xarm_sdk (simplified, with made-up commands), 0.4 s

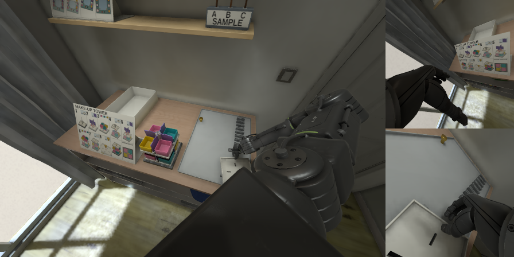R 257 -481 57, -18 16 -97, 70 -67 -24, 16, tips 13 25 104, 20 54 105, 5 53 105, -8 34 55, -18 33 50. L 504 263 466, 0 0 -100, -100 0 0, 81, tips 13 10 103, 18 -89 104, 3 -90 105, -11 -90 102, -24 -88 86. Base. Head -38 49. Camera 114 -49 743, 52 -40 -75, -61 -79 0
right.set_servo_cartesian([256.8, -481.1, 57.0, -165.9, 0.6, 46.3])
right.set_gripper_position(167)
right.move_thumb(12.5, 25.0, 104.4)
right.move_index(19.7, 53.8, 105.3)
right.move_middle(5.3, 53.1, 104.9)
right.move_ring(-8.3, 33.9, 55.5)
right.move_little(-18.2, 33.0, 50.2)
left.set_servo_cartesian([503.9, 263.1, 465.8, 179.9, 0.0, -90.0])
left.set_gripper_position(850)
left.move_thumb(12.7, 10.3, 103.3)
left.move_index(17.8, -89.0, 104.3)
left.move_middle(3.3, -89.5, 105.3)
left.move_ring(-10.6, -90.1, 102.1)
left.move_little(-23.7, -87.9, 85.7)
base.move(0.0, 0.0, 0.0)
head.move(-37.9, 48.9)

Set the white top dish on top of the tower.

right.set_servo_cartesian([256.8, -480.8, 37.7, -166.0, 0.6, 46.3])
right.set_gripper_position(169)
right.move_thumb(12.6, 24.6, 104.8)
right.move_index(19.6, 53.1, 105.2)
right.move_middle(5.2, 53.3, 105.0)
right.move_ring(-8.3, 33.9, 55.4)
right.move_little(-18.0, 33.1, 50.2)
left.set_servo_cartesian([503.9, 263.2, 465.8, 179.9, 0.0, -90.0])
base.move(0.0, 0.1, 0.0)
head.move(-37.8, 48.9)
